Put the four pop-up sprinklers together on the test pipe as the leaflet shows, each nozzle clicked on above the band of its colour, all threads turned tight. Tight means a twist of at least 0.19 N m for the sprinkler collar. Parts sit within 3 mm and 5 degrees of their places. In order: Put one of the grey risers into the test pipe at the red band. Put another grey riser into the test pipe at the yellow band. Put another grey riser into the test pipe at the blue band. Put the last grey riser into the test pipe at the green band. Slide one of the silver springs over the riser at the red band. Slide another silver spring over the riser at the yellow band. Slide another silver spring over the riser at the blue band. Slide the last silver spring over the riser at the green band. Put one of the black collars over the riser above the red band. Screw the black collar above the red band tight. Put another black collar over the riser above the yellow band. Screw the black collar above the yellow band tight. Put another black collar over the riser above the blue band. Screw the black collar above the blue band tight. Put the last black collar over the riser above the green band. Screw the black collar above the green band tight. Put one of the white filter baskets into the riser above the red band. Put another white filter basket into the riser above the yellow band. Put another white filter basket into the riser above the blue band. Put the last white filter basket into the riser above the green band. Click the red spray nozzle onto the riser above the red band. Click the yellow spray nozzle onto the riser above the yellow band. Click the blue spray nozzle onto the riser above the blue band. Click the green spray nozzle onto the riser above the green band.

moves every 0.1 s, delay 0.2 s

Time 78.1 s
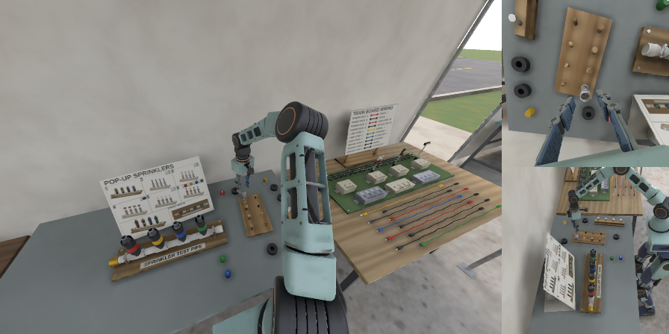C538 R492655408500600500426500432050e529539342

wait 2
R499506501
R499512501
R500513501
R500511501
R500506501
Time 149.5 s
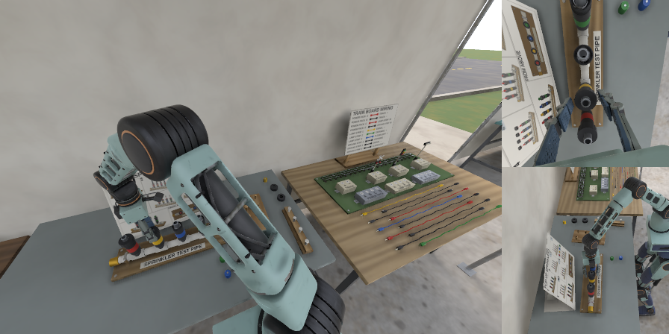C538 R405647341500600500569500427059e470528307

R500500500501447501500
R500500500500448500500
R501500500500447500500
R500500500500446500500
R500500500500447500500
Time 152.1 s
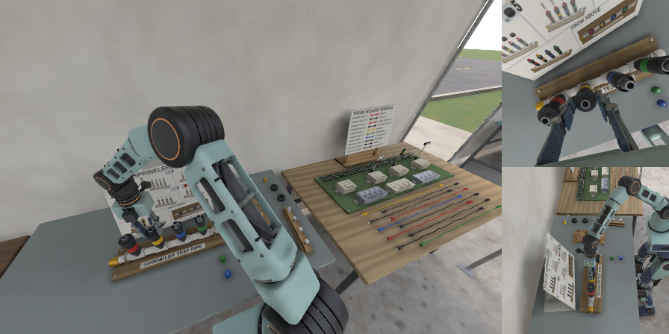C538 R405647341501600500600499499046e473529312

R498501499499552500500
R498501499500552500500e490498484
R498501499500552500500
R498501500500552500500
R497501500500553500500
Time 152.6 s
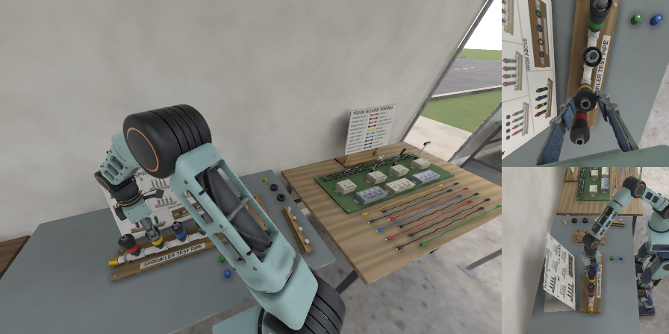C538 R405647341500600500553500415046e469528304

R497501500499553500500
R497501500499552501500
R497501501499551501500
R497501501499552501500e490503486
R497501501499552501500
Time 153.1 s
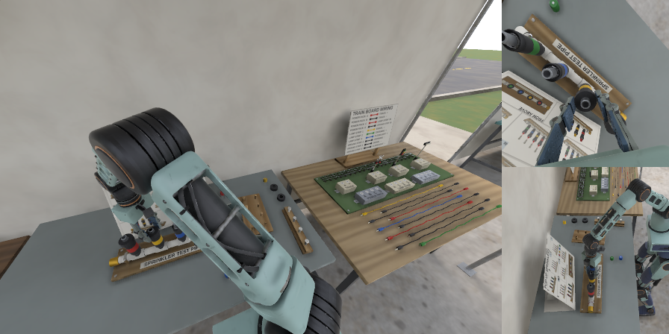C538 R405647341501600500457500410046e465528297

R498501501499551501500
R498501501499552501500
R498501502500552501500
R498501502500552501500
R498501502500552500500
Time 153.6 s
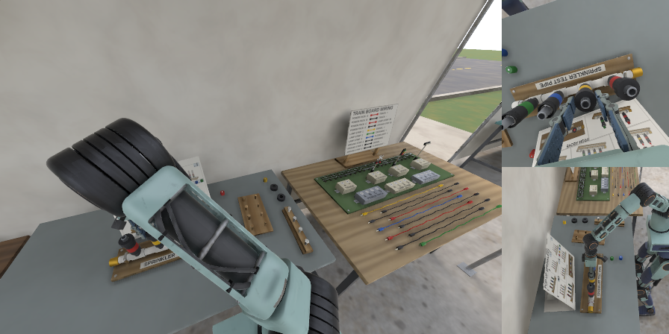C538 R405647340501600500403501477046e461529291

R498501502500553500500
R499501502500552500500
R499501502500552500500e490507485
R499501502500551500500
R499501501500551500500
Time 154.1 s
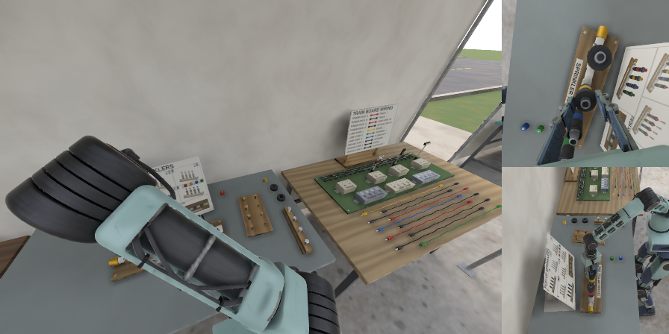C538 R405647341500600500435500576046e455533283

R499501501500553500500
R500501501499551499500
R500501501499549499500
R500502501500545499500e491511488
R500501500500539500500
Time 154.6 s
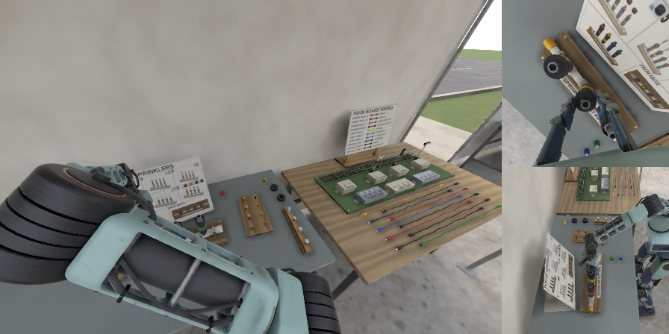C538 R405647341500600500525500597048e451537277

R500501500500527500500
R500501500500514500500
hold
hold
R500501499499502500522
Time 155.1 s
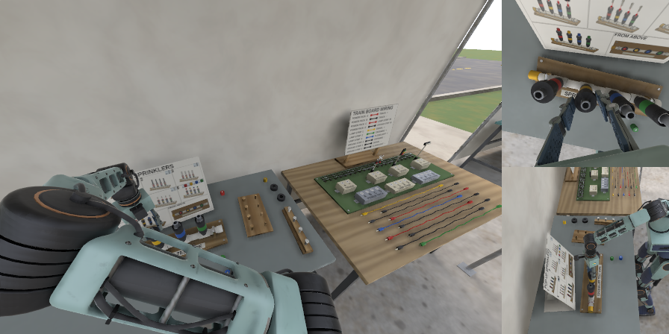C538 R404647341500600500567500574047e449539274

hold
R500501500500501500500
hold
R501498500
R500492500
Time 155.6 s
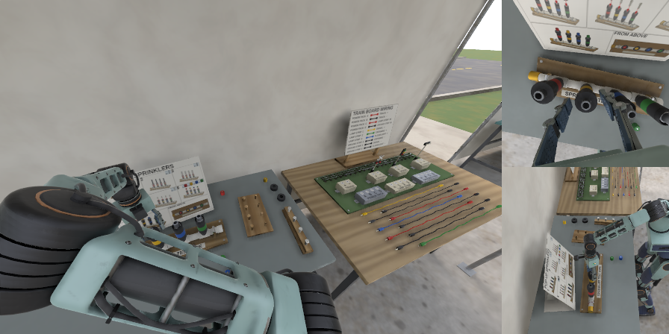C538 R405647341500600500568500573069e449540274

R501485500
R503475502500499500500
R508469505500496500500
R522478512500490500500
R536493519500484500500e514485509
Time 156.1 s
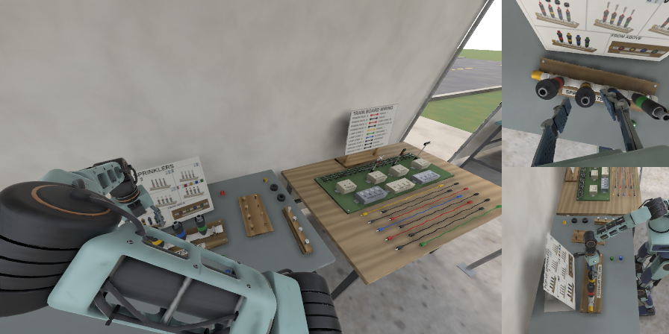C538 R406639341500600500567500574069e453534273

R544500524500481500500
R547502524500480500500
R549502525501479499500
R547502525501479499500
R547502525500479500500
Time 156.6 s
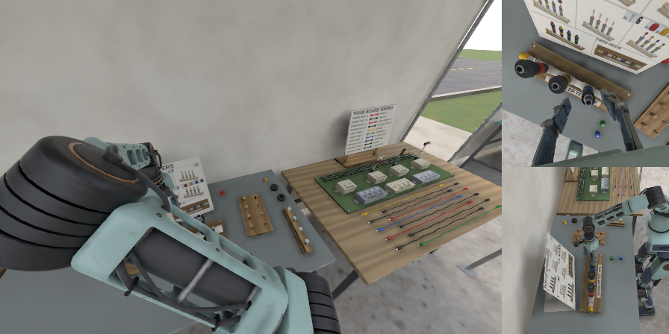C538 R427635353499600500539500592069e462526281

R547503525500479500500
R548503525501479499500
R548503525501479499500
R547504525501479500500
R547505525500479500500
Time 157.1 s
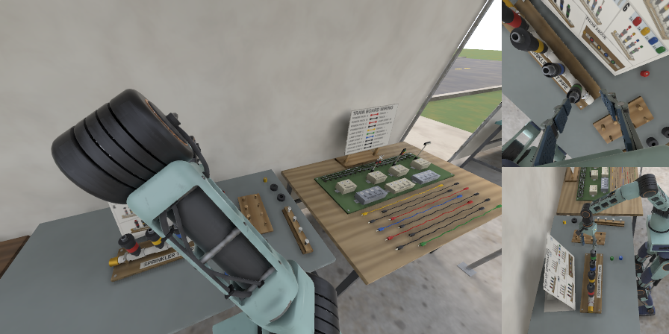C538 R454637366500600500500500600069e473520294

R547506525501480499500
R547508525501480499500e514503524
R546509524500479500500e515505526
R546510526501479500500
R546512525501480500500
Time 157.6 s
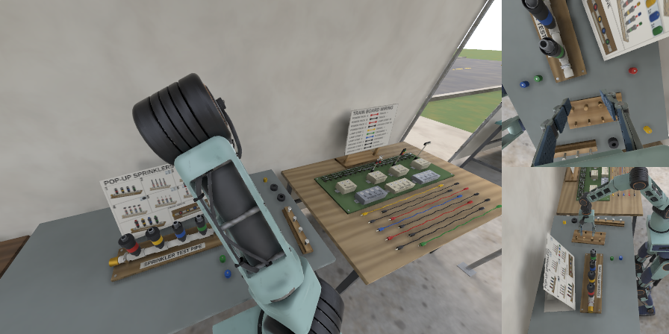C538 R477640379500600500465500594069e480520305

R547513525501480499500
R546514524501480499500
R546514524501479500500
R546514524501480500500
R546515525501480500500
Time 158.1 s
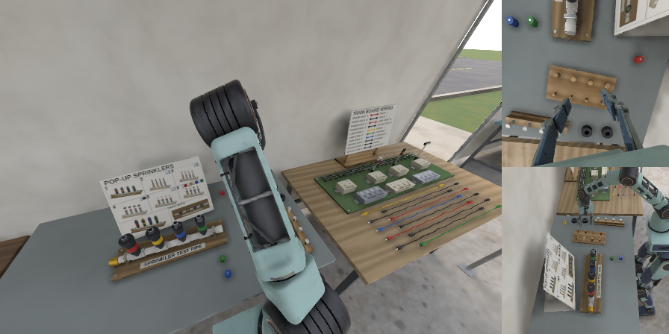C538 R505648393500600499429500570069e495526325

R546515525501480499500
R545515524501480499500
R545515524501480500500
R544516523501481500500
R537523520501484500500
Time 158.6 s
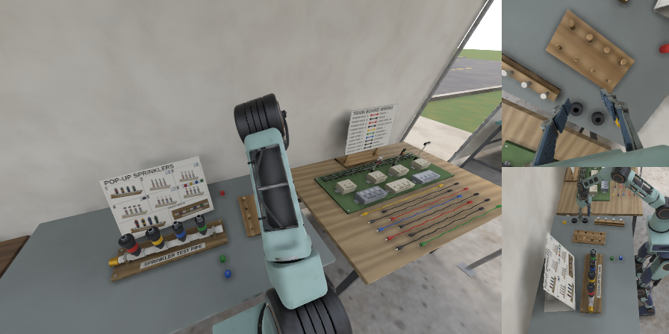C538 R531656407500600499407500537069e511537339

R527530515501488500500
R515529508501493499500
R505523503
R500515500
R499507500
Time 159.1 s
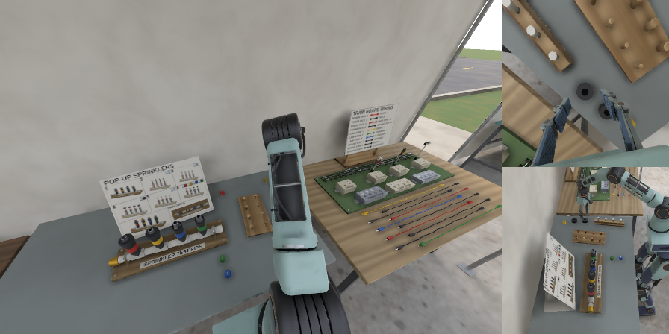C538 R546668415500600499401500515069e520548347

R500502500
hold
hold
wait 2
R499504499
R499508498
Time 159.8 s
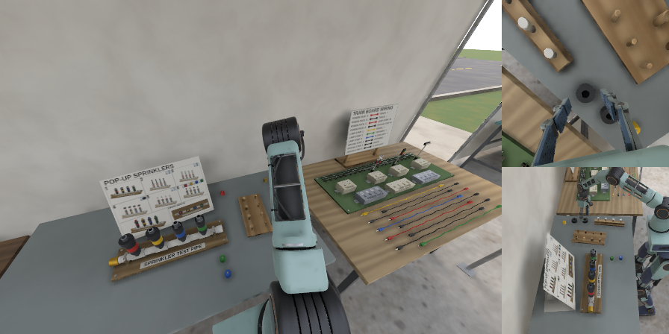C538 R546673415500600500401500515069e521550348

R499514498e498507504
R500516498e498509505
R500514499e499508504
R500508500
R500504500
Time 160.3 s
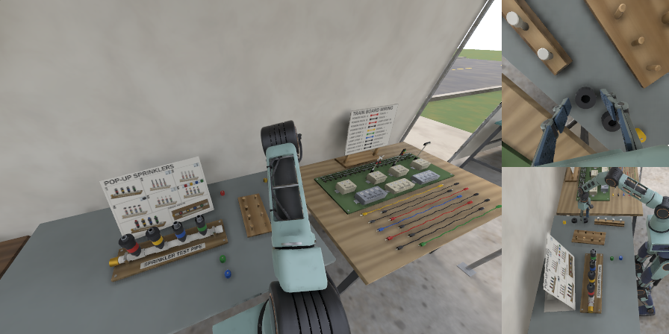C538 R546680414500600500401500515069e520554350

hold
hold
R500500500500500500467
hold
hold
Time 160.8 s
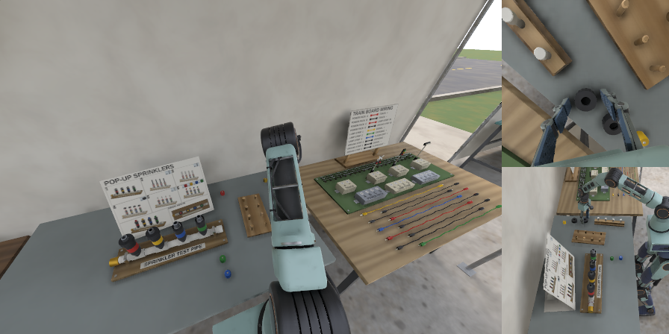C538 R546681414500600500401500515069e520554350

hold
hold
hold
hold
hold
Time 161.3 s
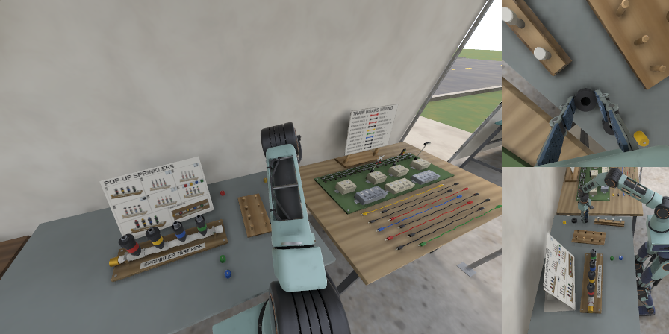C538 R546681414500600500401500515046e520554350

R500492500
R499484499500499500500
R494472496500494500500
R486464493500487500500
R473465486500474500500
R463473479499462500500
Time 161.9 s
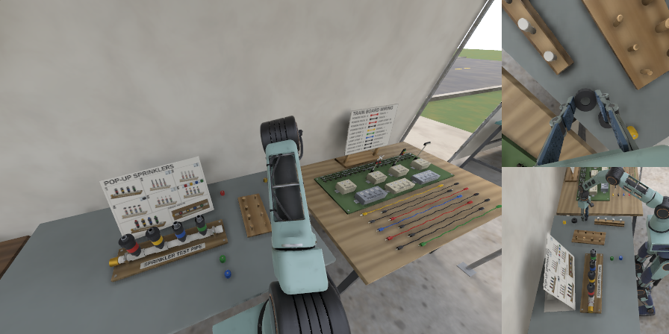C538 R543669412500600501400500506046e519545346

R458481476499457500500
R456484476499455500500
R455485475500455499500
R455486475500454500500
R455486475499454500500
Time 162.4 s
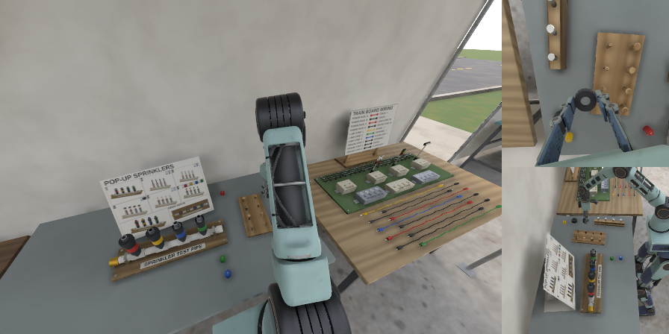C538 R520658400500600501427501432046e514529333

R456486475499455500500
R456485475500455500500e492485481
R456485475500454500500e492487481
R455486475499454500500
R456486475499455500500
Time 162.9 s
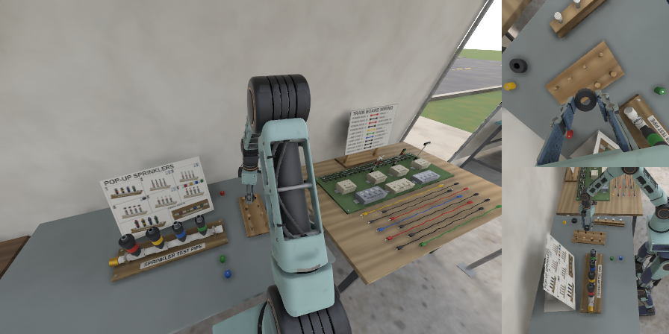C538 R496650387500600501507501400046e510520322

R456485475500455500500
R455485474500454500500
R456486475500455500500
R456486476500455500500
R456486475499455500500
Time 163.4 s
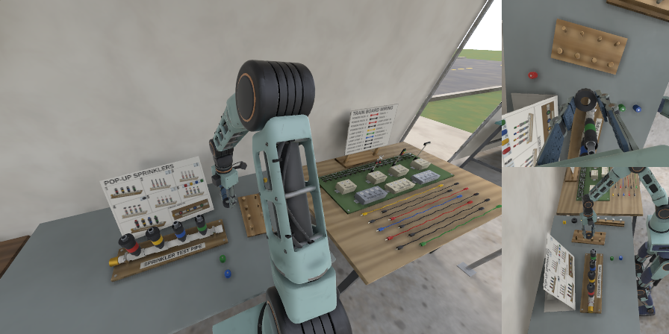C538 R471641373500600501581500441046e508515315

R455486475499455500500
R455486476500454500500
R457486476500454501500
R456485475500454501500
R456487475500456500500
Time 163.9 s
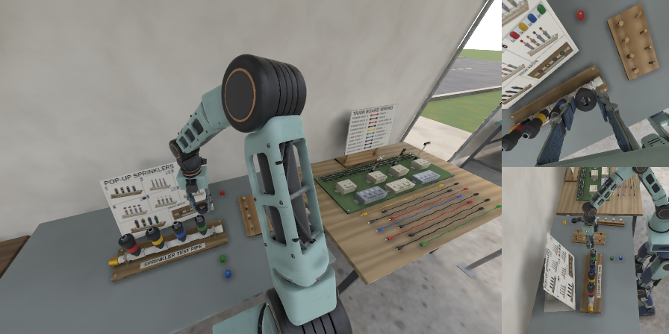C538 R446633359500600500597500525046e504515313

R459494478500459500500
R466503481499465501500
R479512488499478501500
R491517495500490501500
R497514499
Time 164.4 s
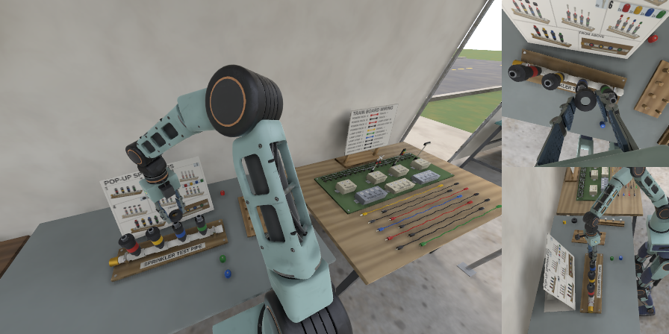C538 R427632348501600500559500581046e498520317

R500508500
hold
R500501500
hold
hold
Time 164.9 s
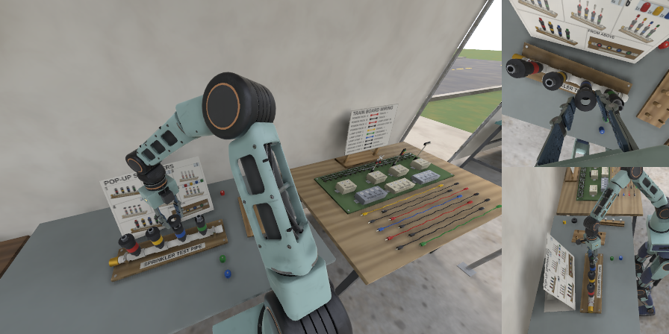C538 R426637348500600500557500582046e496521319

hold
R500502500
R499506501
R499510501
R500512500
R500512500
R500511500
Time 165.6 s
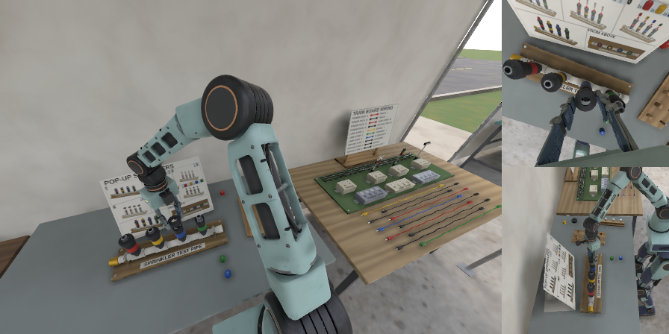C538 R426640348500600500557500582046e495523320

R500509500
R499506500
R499503500
Re497499497
hold
